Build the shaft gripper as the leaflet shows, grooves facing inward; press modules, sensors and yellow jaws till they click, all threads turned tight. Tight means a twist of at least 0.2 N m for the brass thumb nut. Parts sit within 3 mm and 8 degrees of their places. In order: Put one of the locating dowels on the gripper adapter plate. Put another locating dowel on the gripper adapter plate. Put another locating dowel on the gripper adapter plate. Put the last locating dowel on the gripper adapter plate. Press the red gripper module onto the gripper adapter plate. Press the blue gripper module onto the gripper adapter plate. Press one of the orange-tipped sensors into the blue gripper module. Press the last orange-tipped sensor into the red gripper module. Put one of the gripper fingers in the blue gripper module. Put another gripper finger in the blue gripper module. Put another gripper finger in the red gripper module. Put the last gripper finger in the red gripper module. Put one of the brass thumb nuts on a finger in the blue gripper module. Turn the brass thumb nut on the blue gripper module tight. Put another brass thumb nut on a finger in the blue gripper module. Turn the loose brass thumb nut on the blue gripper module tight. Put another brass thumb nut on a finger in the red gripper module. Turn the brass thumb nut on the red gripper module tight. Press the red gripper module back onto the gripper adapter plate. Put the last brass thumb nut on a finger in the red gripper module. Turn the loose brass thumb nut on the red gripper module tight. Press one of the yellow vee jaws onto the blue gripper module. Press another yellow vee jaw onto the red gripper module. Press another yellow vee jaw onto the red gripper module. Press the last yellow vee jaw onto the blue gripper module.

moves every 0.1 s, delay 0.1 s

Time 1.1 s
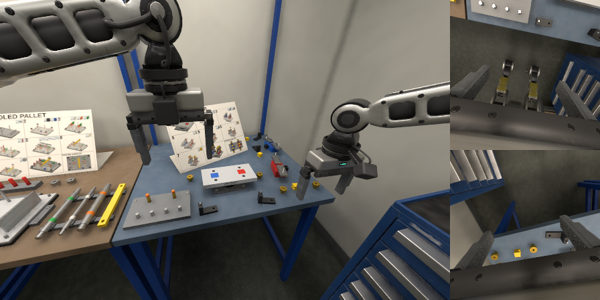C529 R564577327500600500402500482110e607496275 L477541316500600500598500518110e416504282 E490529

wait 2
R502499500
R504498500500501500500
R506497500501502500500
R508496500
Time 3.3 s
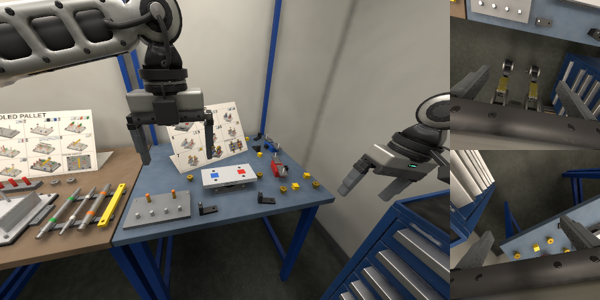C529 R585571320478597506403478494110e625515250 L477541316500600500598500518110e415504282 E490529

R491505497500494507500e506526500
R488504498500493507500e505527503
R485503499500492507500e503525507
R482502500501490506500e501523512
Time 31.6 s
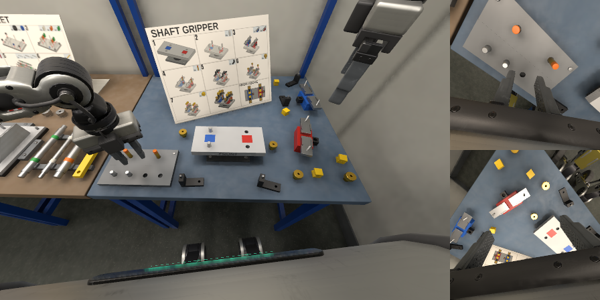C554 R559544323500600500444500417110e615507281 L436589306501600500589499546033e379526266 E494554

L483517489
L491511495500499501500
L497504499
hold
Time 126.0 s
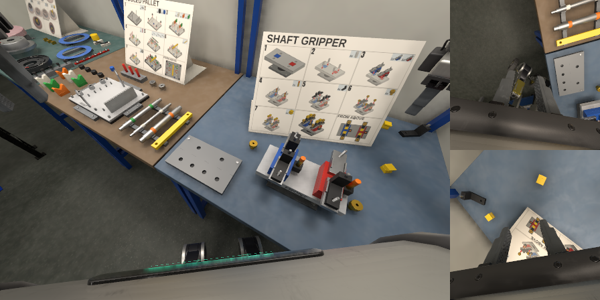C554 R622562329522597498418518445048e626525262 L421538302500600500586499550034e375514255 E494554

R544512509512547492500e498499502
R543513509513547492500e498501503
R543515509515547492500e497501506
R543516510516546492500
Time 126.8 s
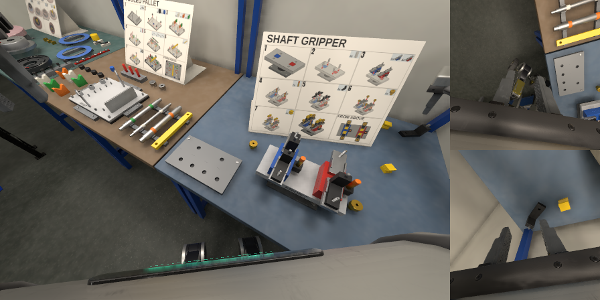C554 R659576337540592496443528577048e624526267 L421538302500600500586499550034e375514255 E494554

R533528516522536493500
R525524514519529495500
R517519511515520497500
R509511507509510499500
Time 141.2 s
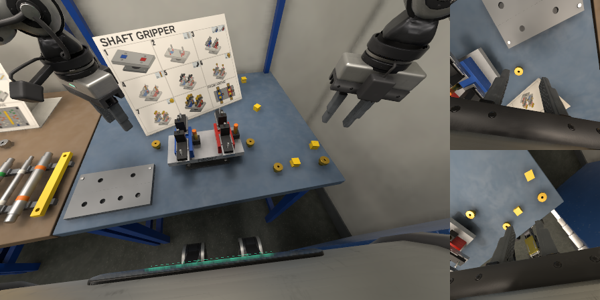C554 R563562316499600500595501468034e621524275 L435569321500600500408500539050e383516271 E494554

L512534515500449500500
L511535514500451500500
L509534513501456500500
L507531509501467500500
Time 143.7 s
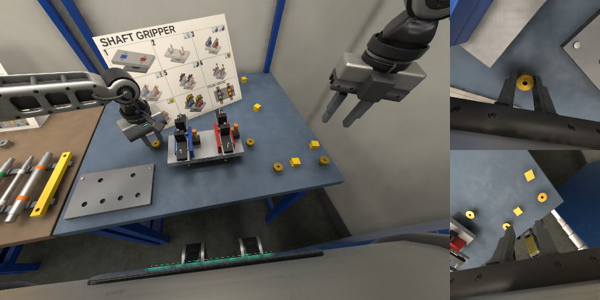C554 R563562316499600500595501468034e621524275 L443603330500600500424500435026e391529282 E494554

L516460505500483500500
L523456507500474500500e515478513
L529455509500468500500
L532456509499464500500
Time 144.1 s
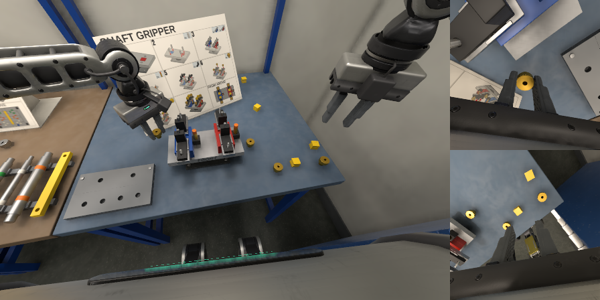C554 R563562316499600500595500468034e621524275 L450585332500600501447501415026e397520287 E494554

L533459509499463500500
L531465509500465500500
L526479508500471500500
L519494506500478500500
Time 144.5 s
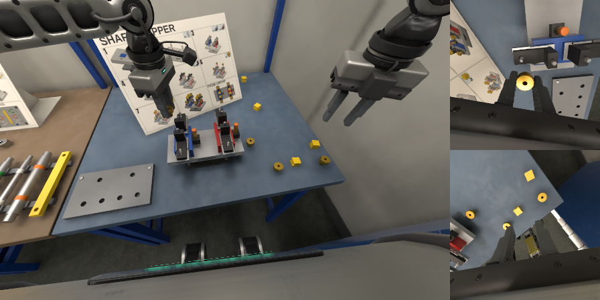C554 R563561316499600500595501468034e621524275 L462570336500600500490500400026e405514292 E494554

L510501503500488500500
L503501501
hold
hold
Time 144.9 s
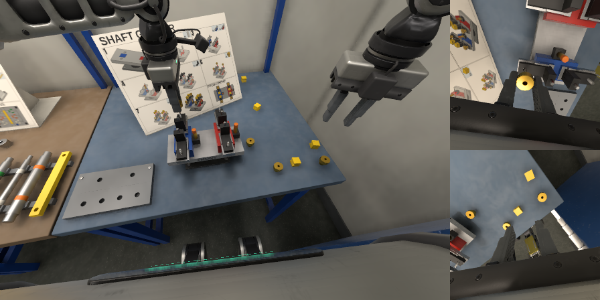C554 R563561316499600500595501468034e621524275 L468568337500600500511500401026e410512295 E494554

hold
L500501500501500500500
L500503500
L500504499
L500505499
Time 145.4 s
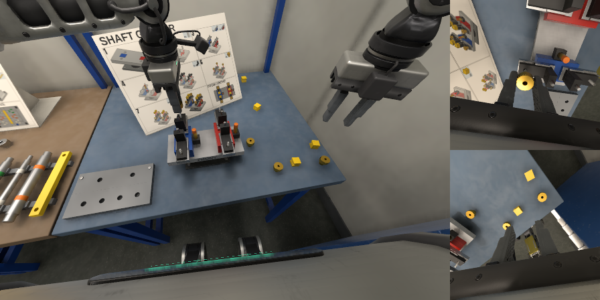C554 R563561316499600500595501468034e621524275 L468569337500600501511501401026e409513294 E494554

L500505500
L499505500
L500505500
L500505500
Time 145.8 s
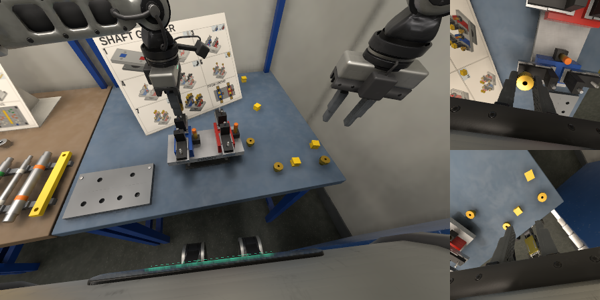C554 R563561316499600500595501468034e621524275 L468571337500600501511501401026e409514294 E494554

L500505500
L500505500
L500505500
L500506501
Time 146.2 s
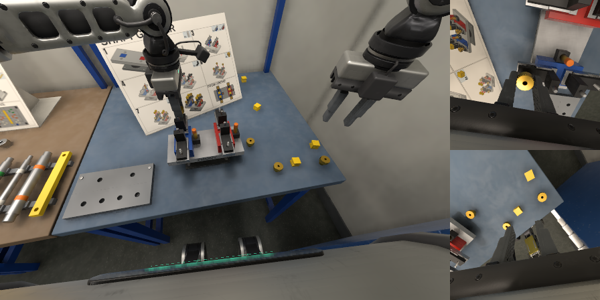C554 R563561316499600500595501468034e621524275 L468573337500600501511501401026e409515295 E494554

L500508501
L500500500
hold
hold
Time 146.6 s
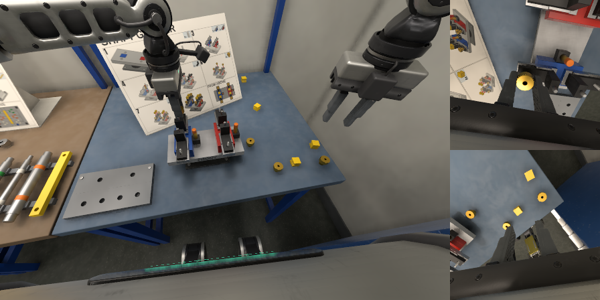C554 R563562316499600500595501468034e621524275 L468573337500600501511501401026e409515295 E494554

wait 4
L500501501
hold
hold
hold
L500501500500524500500
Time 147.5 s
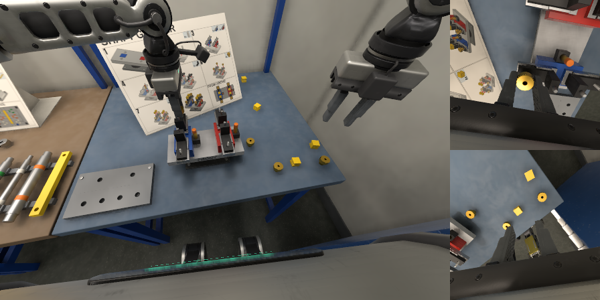C554 R563561316499600500595501468034e621524275 L468573337500600501511501401026e409515295 E494554

L500501501500549500500
L500501501500558501500
L500501501500559501500
L500501500500559500500
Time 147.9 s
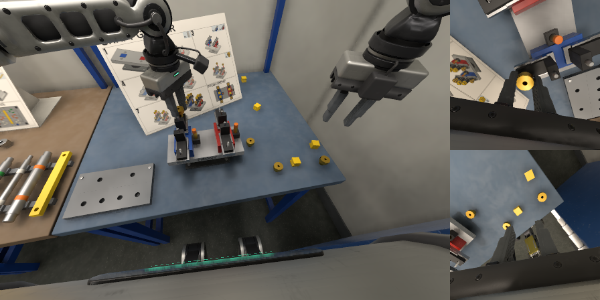C554 R563561316499600500595501468034e621524275 L468573337499600501447500415026e409516295 E494554

L500501500500559500500
L500501500500559501500
L500501500500559501500
L500501500499559501500e500501500
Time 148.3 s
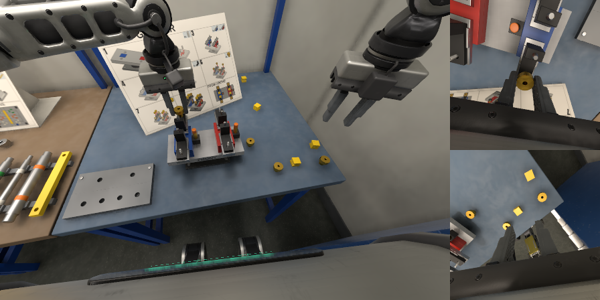C554 R563561316499600500595501468034e621524275 L468573337500600501401500487026e409518295 E494554

L500501500499559501500
L500501500500559501500
L500501500500559500500
L499501501500559501500
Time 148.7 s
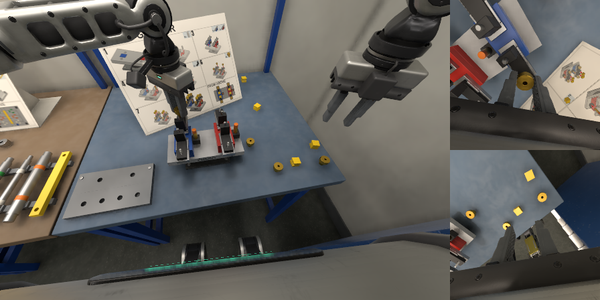C554 R563561316499600500595501468034e621524275 L468573337500600501434499575026e409520295 E494554

L499501500500559501500
L500501501500559501500
L500501501500559501500
L500501501500559500500e500499500
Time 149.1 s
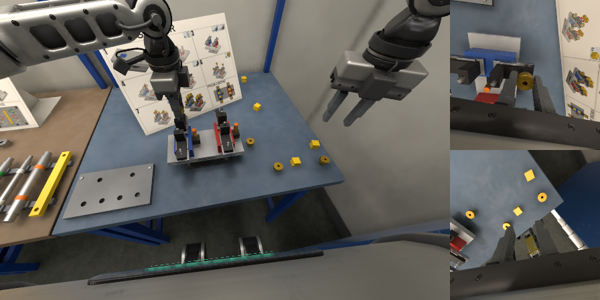C554 R563561316499600500595501468034e621524275 L468574337499600501505499600026e409521295 E494554

L500501501500559500500
L499501501500559501500
L499501501500560501500
L500501501500560501500
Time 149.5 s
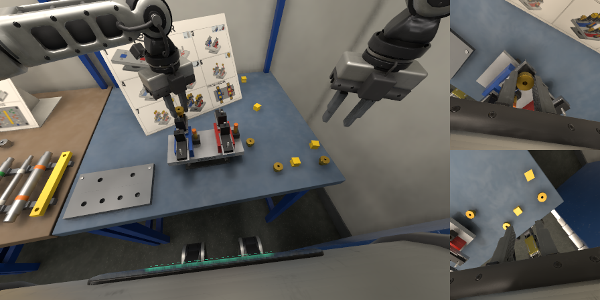C554 R563562316499600500595501468034e621524275 L468574337500600501586500551025e409521295 E494554

L500501501499559501500
L500501501499559501500
L500501501500556501500
L499501501500541500500
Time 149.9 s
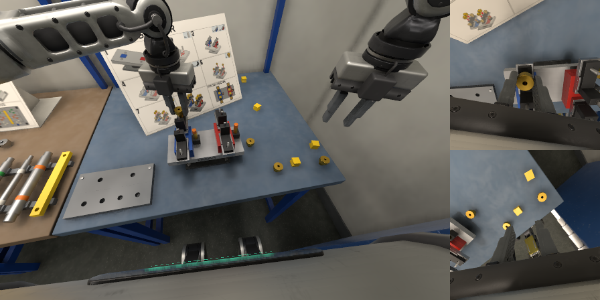C554 R563562316499600500595501468034e621524275 L468574337500600501595500468025e409522295 E494554

L499501501500524500510
L500501501500511501500
hold
hold
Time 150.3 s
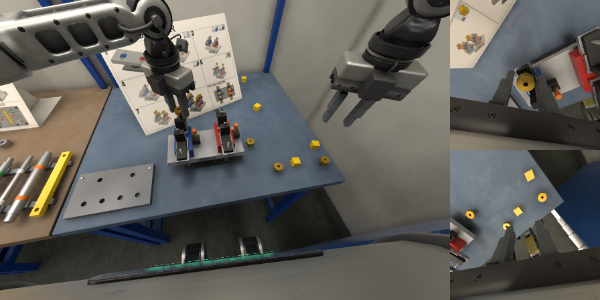C554 R563562316499600500595501468034e621524275 L468574337499600500585501447035e409523296 E494554

hold
hold
L500500500500476500500
L500500500501452499500e499495499
L500500500501442499500
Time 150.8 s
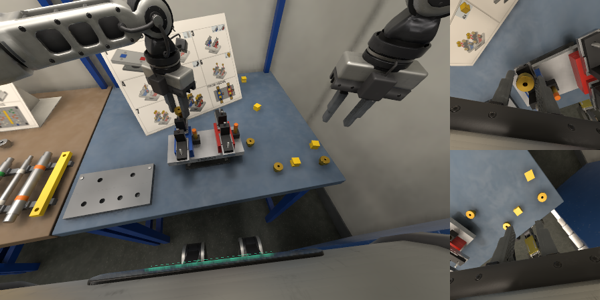C554 R563562316499600500595501468034e621524275 L468574337499600500591501459035e409523296 E494554

L500500500500441500500
L500500499500441500500
L500500500500441500500
L499500500500441499500
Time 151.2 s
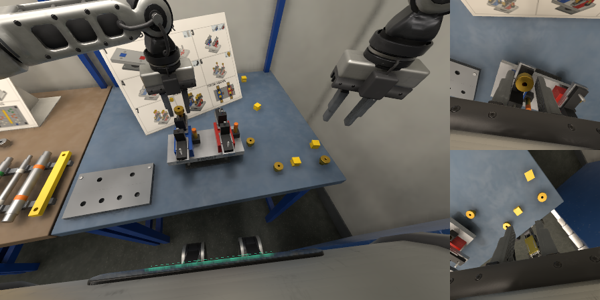C554 R563561316499600500595501468034e621524275 L468574337499600501590501543035e409521295 E494554

L500500500500441499500
L500500500501441500500
L500500500501442500500
L500500500500442500500
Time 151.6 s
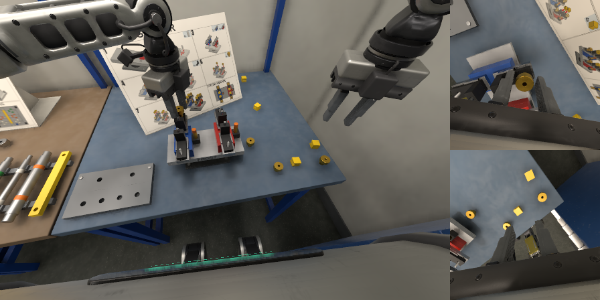C554 R563561316499600500595501468034e621524275 L468574337499600501514499599035e409520295 E494554

L500500500500441499500e499495499
L500500500500441500500
L500500500500441500500
L500500500501441500500
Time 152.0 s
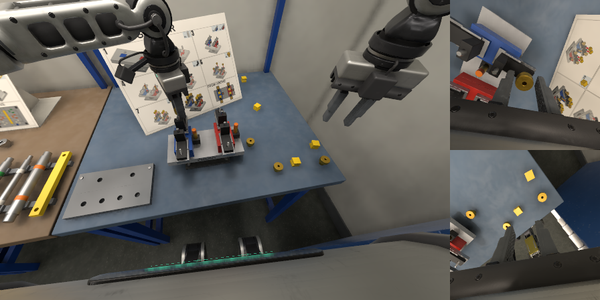C554 R563561316499600500595501468034e621524275 L468574337499600500433499575035e409519295 E494554

L500500500501441500500
L500500500500441499500
L500500500500441499500
L500500500500441500500
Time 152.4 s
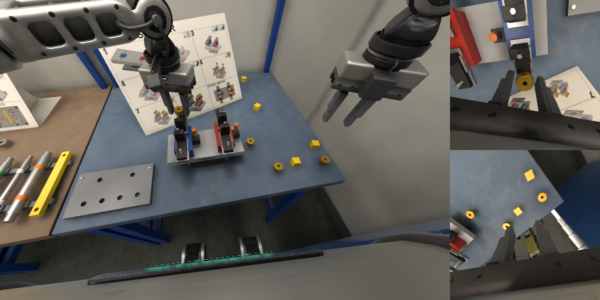C554 R563561316499600500595501468034e621524275 L468574337500600500400500497035e409519295 E494554

L500500500500442500500e500494499
L500500500500442500500
L500500500500441500500
L500500500500441500500
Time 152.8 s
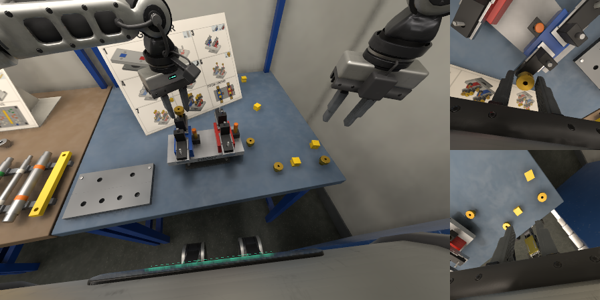C554 R563561316499600500595501468034e621524275 L468574337500600500438500422035e409517295 E494554

L500500500500444500500
L500500500500459500500
L500500500500476500464
L500500500500489500500
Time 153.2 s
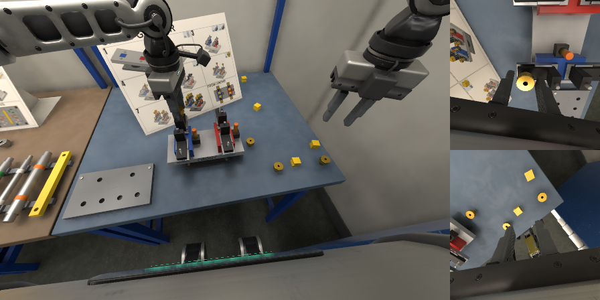C554 R563561316499600500595501468034e621524275 L468574337499600500499500400035e409516295 E494554

hold
hold
hold
hold
L500500501501524500500
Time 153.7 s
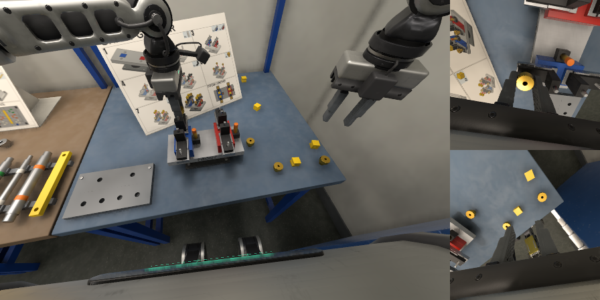C554 R563561316499600500595501468034e621524275 L468574337499600500509500400026e409516295 E494554

L500500501500548500500
L500500501500558500500
L500500500500559500500
L500500500500559500500e500500500
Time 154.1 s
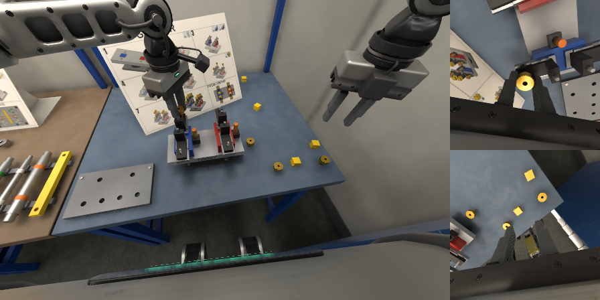C554 R563561316499600500595501468034e621524275 L468574337500600500445500416026e409518295 E494554

L500500500500559500500
L500500500500559500500
L500500500500559500500
L500500500500559501500
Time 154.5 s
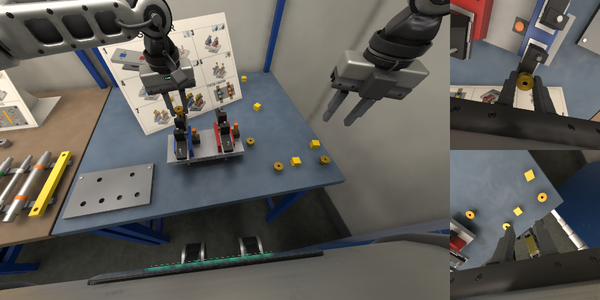C554 R563561316499600500595501468034e621524275 L468574337500600500403500478026e409518295 E494554

L500500500500559501500
L500500500500559501500
L499500500500559501500
L499500500500559501500
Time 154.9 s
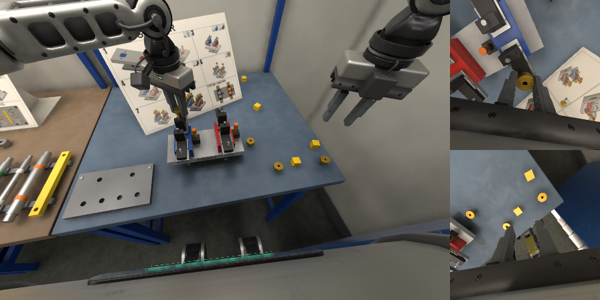C554 R563561316499600500595501468034e621524275 L468574337500600501420499561026e409519295 E494554

L499500500500559501500e500499500
L499500500500558501500
L499500500500558501500
L499500501500559501500
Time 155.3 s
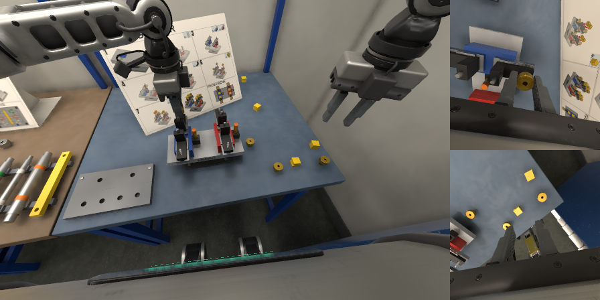C554 R563562316499600500595501468034e621524275 L468574337500600501506499600026e409521295 E494554

L499500501500559501500
L499500501500559501500
L499500501500559500500
L499500501500559500500
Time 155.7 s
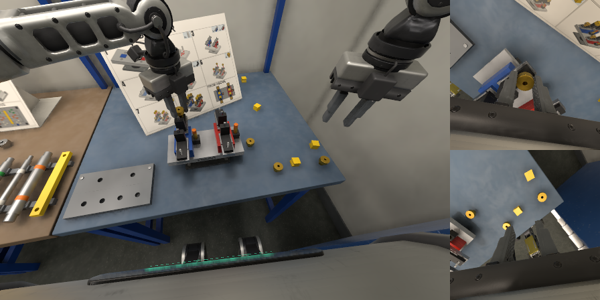C554 R563562316499600500595501468034e621524275 L468574337500600501573500568026e409522295 E494554

L499500501500559501500
L499500501500559501500
L500500501500556501500e502498501
L500500501500541501500
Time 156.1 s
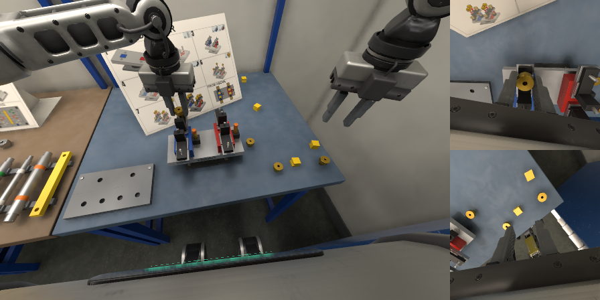C554 R563562316499600500595501468034e621524275 L468574337500600500599500487025e409523295 E494554

L500500501500524500510
L500500501500511500500
hold
hold
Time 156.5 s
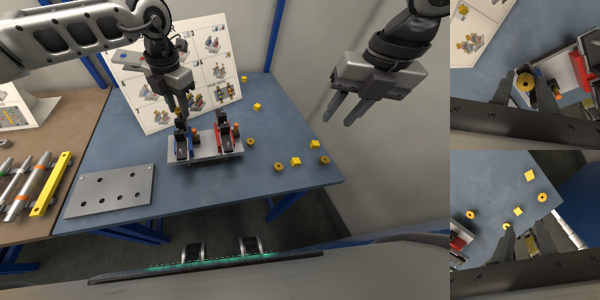C554 R563562316499600500595501468034e621524275 L468574337500600500585500447035e409522295 E494554

hold
hold
L500500500500476500500
L500500500500452500500
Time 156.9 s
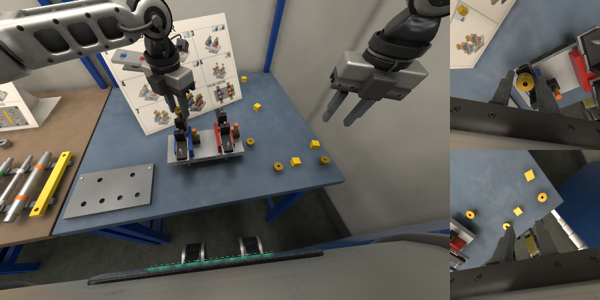C554 R563562316499600500595501468034e621524275 L468574337500600500587500450035e409522295 E494554

L500500500500442500500
L500500500500441500500
L500500500501441500500
L500500500501441500500e499496499
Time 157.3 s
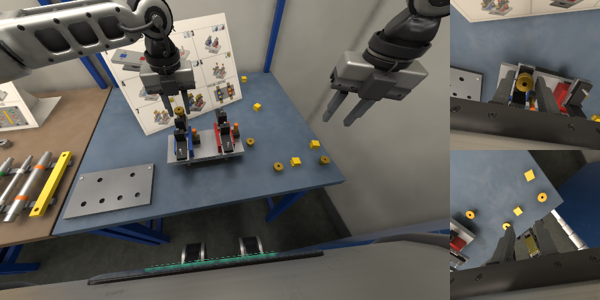C554 R563562316499600500595501468034e621524275 L468574337499600501590500543035e409522295 E494554

L500500500500441499500
L499500500500441499500
L500500500500441500500
L500500500500441500500
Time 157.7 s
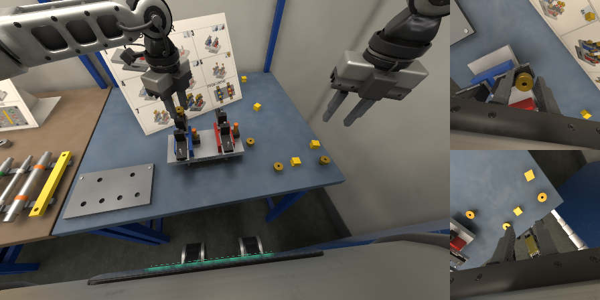C554 R563561316499600500595501468034e621524275 L468574337499600500525500597035e409521295 E494554

L500500500501441500500
L500500500501441500500e499496499
L500500500500442499500
L500500500500442499500
